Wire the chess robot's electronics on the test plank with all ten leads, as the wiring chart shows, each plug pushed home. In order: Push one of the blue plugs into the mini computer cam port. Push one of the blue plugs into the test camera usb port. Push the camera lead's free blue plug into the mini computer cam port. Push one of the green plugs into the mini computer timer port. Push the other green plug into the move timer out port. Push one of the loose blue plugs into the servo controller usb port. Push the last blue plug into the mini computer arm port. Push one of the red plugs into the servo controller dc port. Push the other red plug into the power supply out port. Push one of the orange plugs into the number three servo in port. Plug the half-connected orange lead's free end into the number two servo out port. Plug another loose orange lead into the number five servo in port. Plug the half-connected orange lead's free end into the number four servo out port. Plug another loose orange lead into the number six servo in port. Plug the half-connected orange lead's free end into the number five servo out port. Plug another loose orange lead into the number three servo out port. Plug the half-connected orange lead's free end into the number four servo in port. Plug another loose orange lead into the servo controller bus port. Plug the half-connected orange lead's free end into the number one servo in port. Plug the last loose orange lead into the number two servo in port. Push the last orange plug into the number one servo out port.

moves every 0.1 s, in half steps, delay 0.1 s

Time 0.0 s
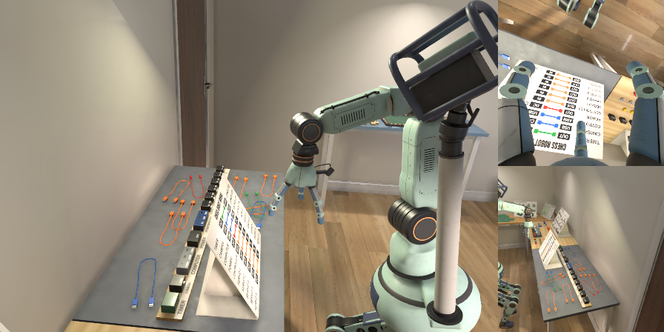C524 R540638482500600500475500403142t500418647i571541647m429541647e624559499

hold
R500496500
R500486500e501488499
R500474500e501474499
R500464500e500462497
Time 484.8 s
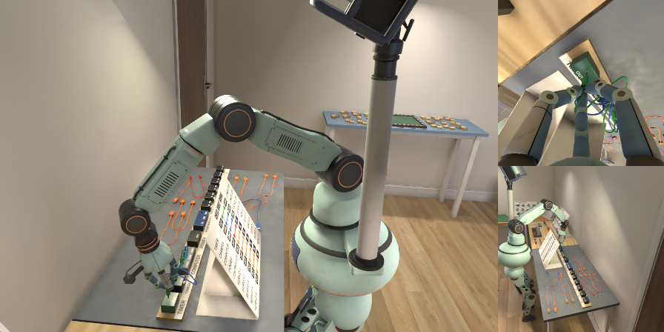C524 R448685452527596511460501592003t500494647i514508645m496504646e491567468

Rt500501500
Ri501500500
hold
Rt500502499
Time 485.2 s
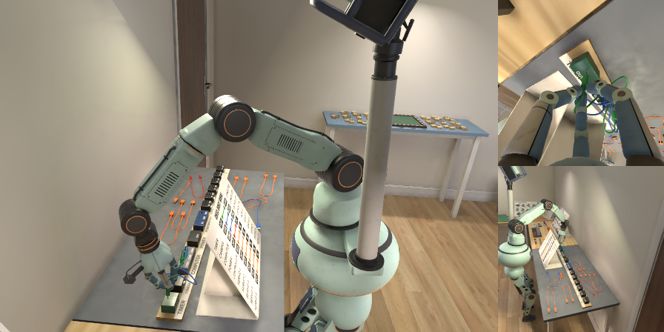C524 R448685452527596511460501592004t500494647i515509646m495504647e491567468

hold
R501500504
R501500506
hold
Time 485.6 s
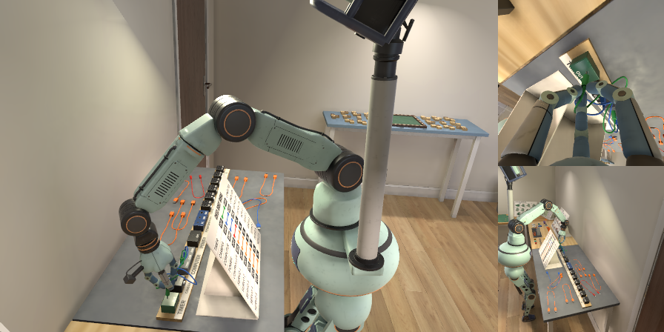C524 R448685452527596511460501592004t500494647i515509646m495504647e491567468

R500502502
R500504500
R500504500
hold
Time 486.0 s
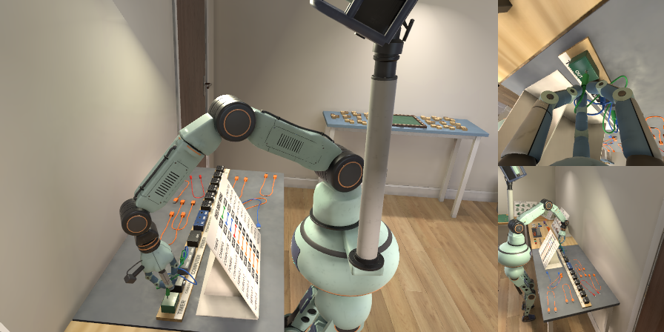C524 R448686452527596511460501592005t500494647i515509646m495505647e490567468

hold
Rt500497499i498499500m497500500
hold
Ri498498500m497500500
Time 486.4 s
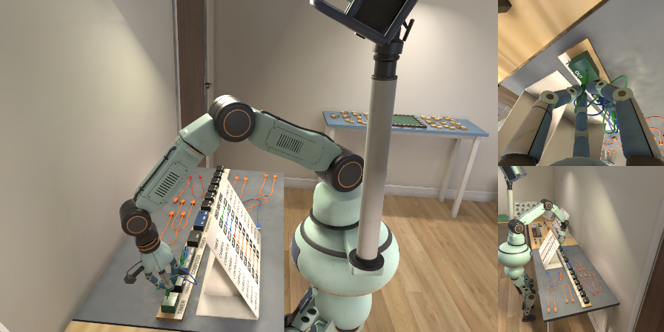C524 R448686452527596511460501592006t500492647i515509646m494505647e490567468

Rt500499500i498498500
Ri498499500
Ri498499500
Ri498499500
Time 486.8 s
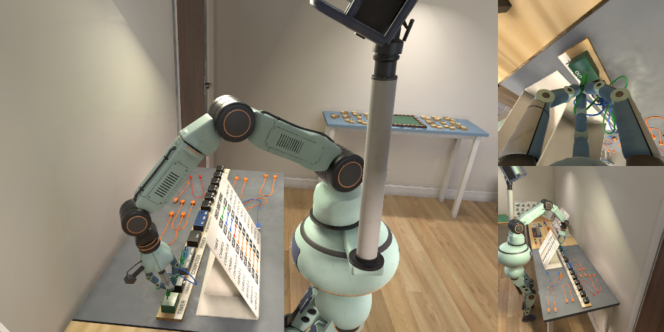C524 R448686452527596511460501592007t500490646i513507646m492505647e490567468

Ri498499500m500500499
Ri498499500
Ri498499500
Ri498499500
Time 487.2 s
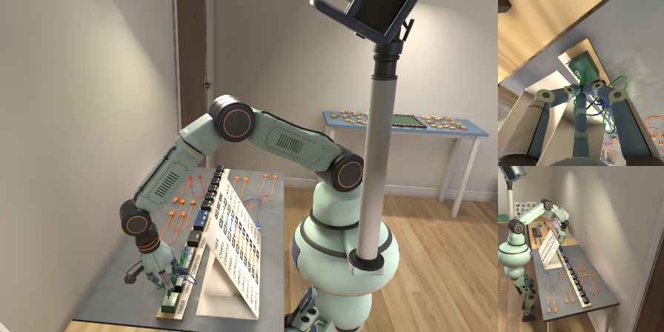C524 R448686452527596511460501592005t500490646i511506646m491505646e490567468

Ri498499500
Ri498498500
Rt500504499m503498499
Rt500504500i498498500
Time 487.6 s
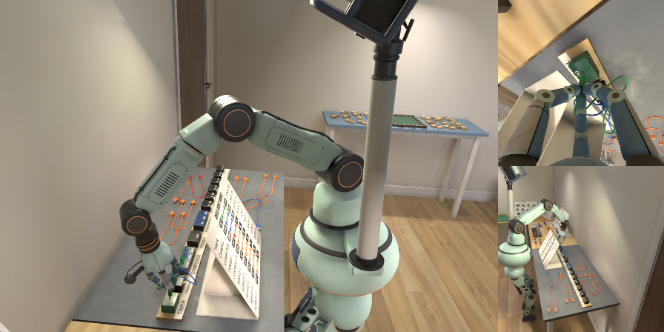C524 R448686452527596511460501592005t500490647i509505647m491505646e490567468

hold
Rt500505499i497498500m503498499
Rt500506498i496497499
Rt500507496i495496497
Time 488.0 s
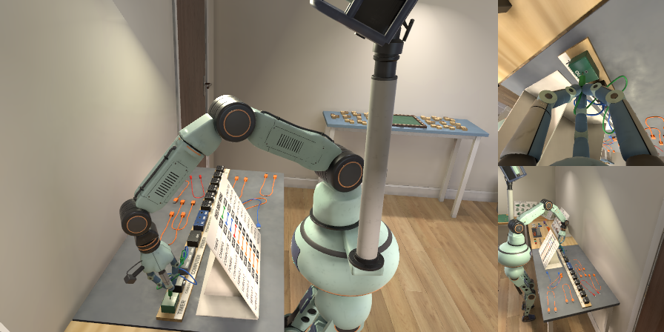C524 R448686452527596511460501592003t500492647i509506648m492506647e490567468

Rt500505496m504496497
Rt500504497i496495497m504495497
hold
hold
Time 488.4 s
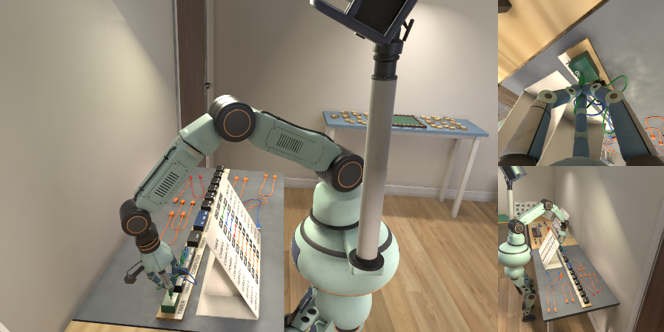C524 R448686452527596511460501592002t500492647i509505647m492505647e490567468

R500498500
R498498500
R487498499
R477500497
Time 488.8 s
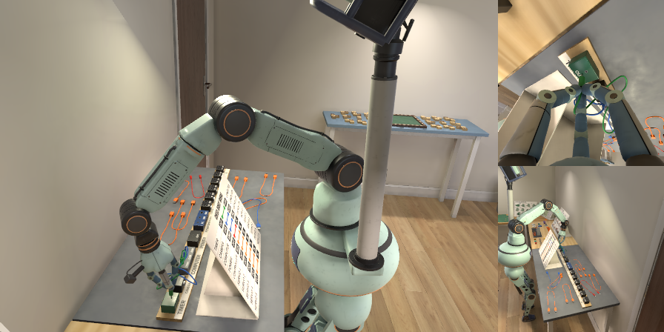C524 R448685452527596511460501592002t500492647i509505647m492505647e490568468

R483500498
R494500499
hold
hold
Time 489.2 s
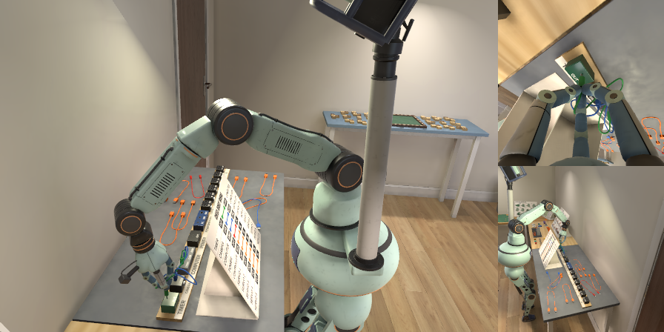C524 R445685452528596511460501592002t500492647i509505647m492505647e489569468

hold
R500498500
R500496500500500502500
R506498501502500508500
R513498501501500512500
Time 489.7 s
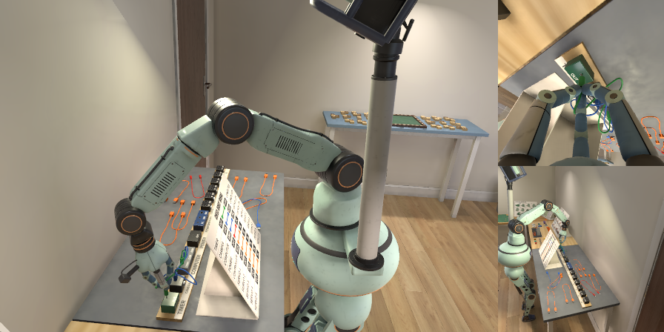C524 R445685452525596511460500592002t500492647i509505647m492505647e490568468

R513498503502500516500
R513498503501500514500
R508502500500500508500
hold
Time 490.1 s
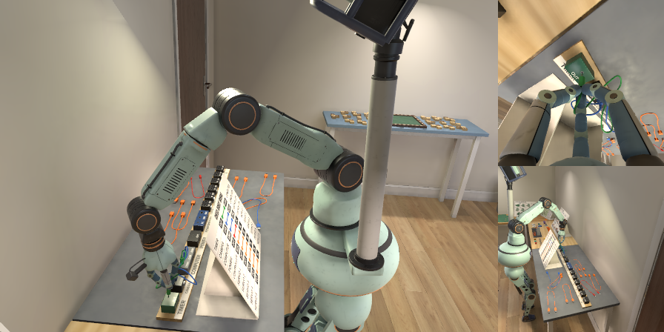C524 R448685453516598512460496592002t500492647i509505647m492505647e493562468

hold
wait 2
R500502500
R500504500
R500506500
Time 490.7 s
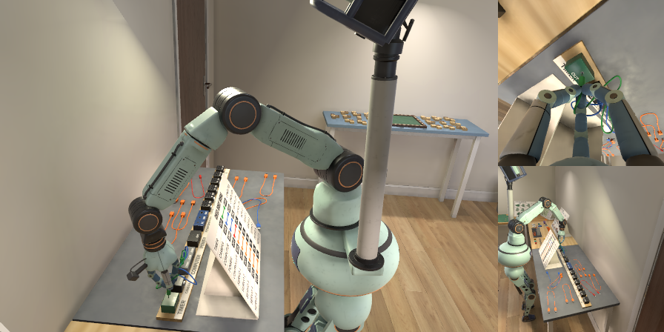C524 R448685453516598512460495592002t500492647i509505647m492505647e493562468

R500506500
R498506500
R498506500
R500508500
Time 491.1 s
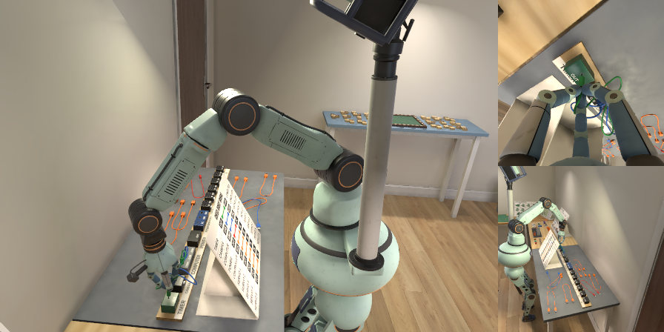C524 R447686453516598512461495592002t500492647i508505647m492505647e493563468

R500510498
hold
Rt500503498m504497498
Rt500504498
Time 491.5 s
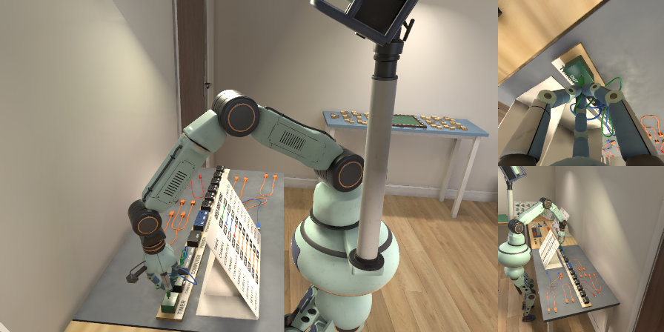C524 R447687452516598512461495592002t500492647i508505647m492505646e493563468

Rt500506497
hold
R502510500t500506498
R502512500i498498499m504496498
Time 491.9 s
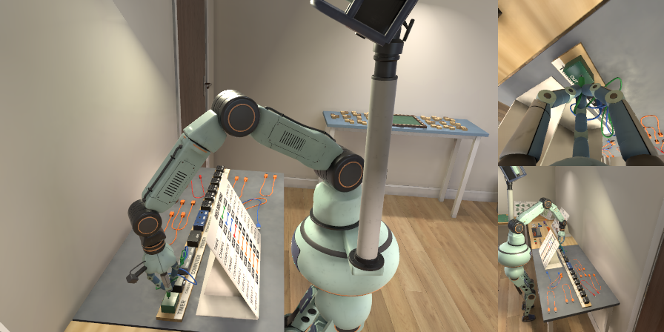C524 R447687452516598512461495592002t500492646i508505647m492505646e492564468

R502512500
R500514502
R500516502
R502518501
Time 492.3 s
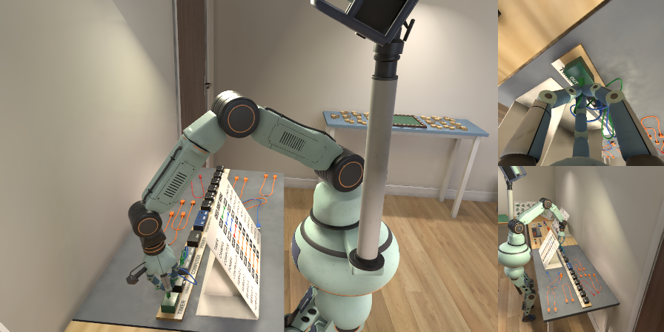C524 R447688452515598512461495592002t500493646i508506646m492505647e492564467

R502520501t500501499m504498498
R502522501m505497497
R498500500500500500500
R502500501m506498497
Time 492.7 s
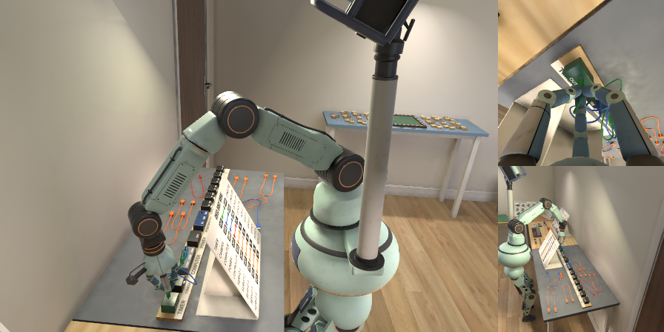C524 R447688452515598511461495592002t500492646i508505646m491504647e492564467

Rm506499497
Rt500503499i497498499m506500497
hold
hold
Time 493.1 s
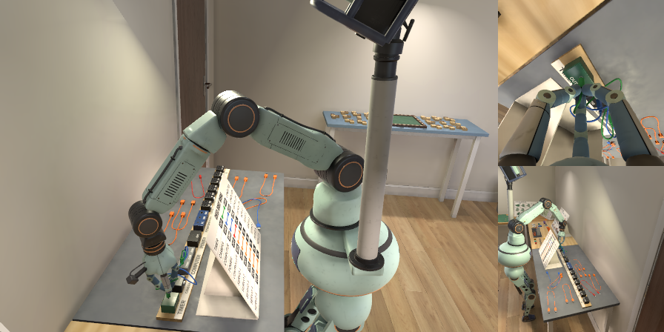C524 R447688452515598511461495592002t500492646i508505647m492505646e492564467

R505502503494498508500
R505500503487496515500
R504500501484494520500
R502500500486496520500
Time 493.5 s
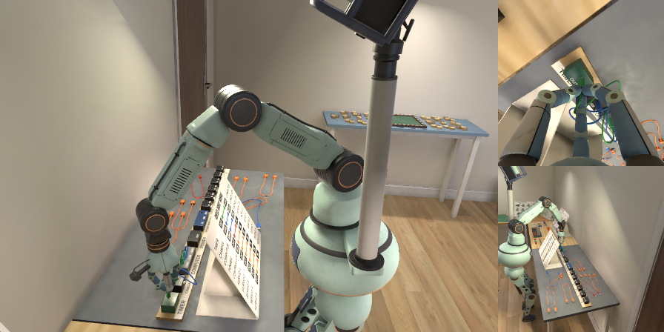C524 R447688452505600504458498591002t500492646i509506647m492505646e495559470

R500500500491498512500
Rm502498499
Rt500502499m502497499
R500500500
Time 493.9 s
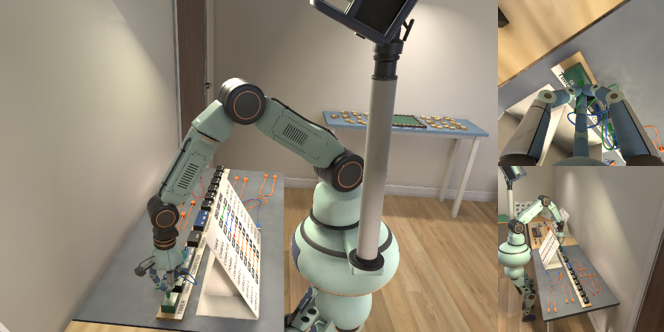C524 R447688452500600500458500591002t500492646i509506647m492505646e496557471

Rm501496499
R500504500t500502499m502496499
R500508500i497498499
R500510500t500501499m503497499
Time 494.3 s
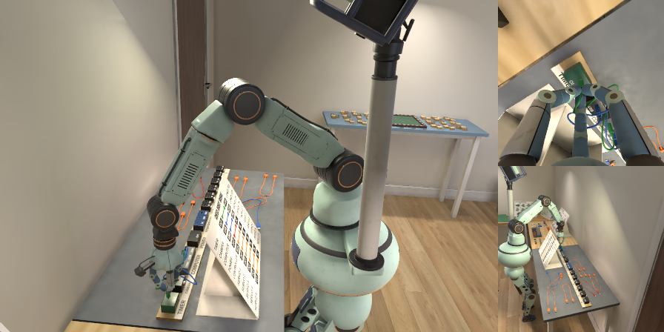C524 R447688452500600500458500591002t500492646i508505647m492504647e496557471

R502512500
R502514500
R502514500
R500516502i498499499
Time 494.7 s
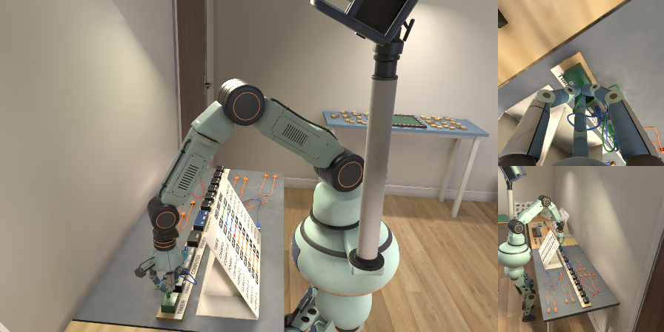C524 R447689452499600500458500591002t500491646i508505647m492503647e495557471

R500516502
R502518500m502499499
R502520500
hold
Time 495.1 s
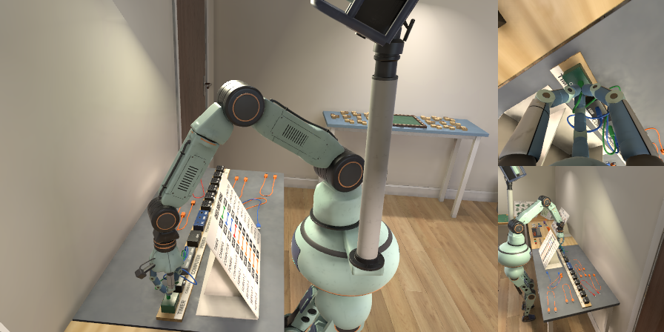C524 R447690452499600500458500591002t500491646i508505647m492503646e495558470

Ri499499500
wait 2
R500504502t500486500i512506500m489509500
R500496500t500484500i514507499m487511500
R498492500t500485500i514508499m485511500
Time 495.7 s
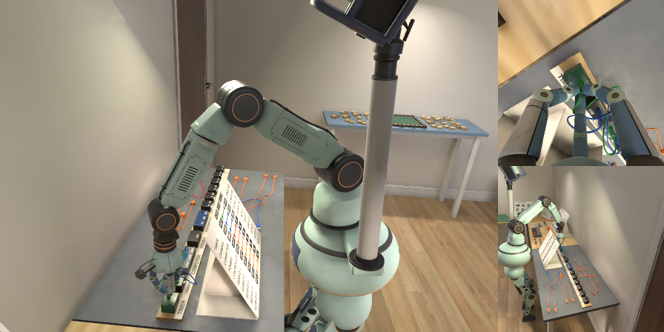C524 R447690452500600500458500591019t500481646i515508646m486508646e495558471

R500488500t500496500i505503500m489508500
R500484502t500502501i499500501m497502501
R500480500m500499501
R500472500t500502500m503497501
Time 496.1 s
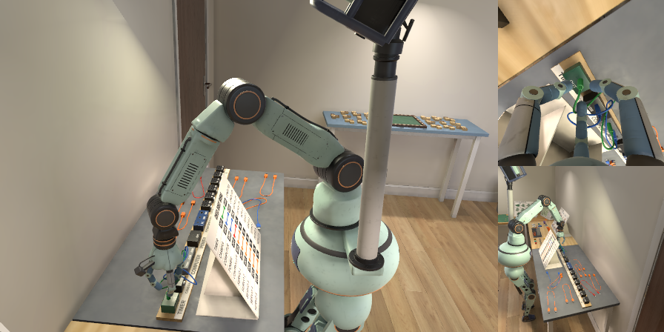C524 R447686452500600500458500591031t500478647i520511647m478514647e497556471

R500462500m503497500
R500450500m503498500
R500440498
R500436498m501499500
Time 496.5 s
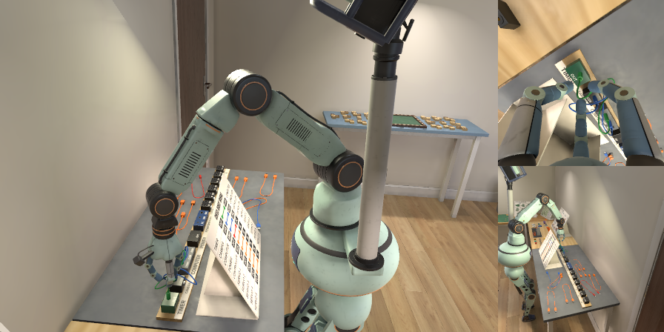C524 R447676452499600500458500591027t500478646i519511647m481511647e501549473

R500438500
R500462500
R500488500
hold
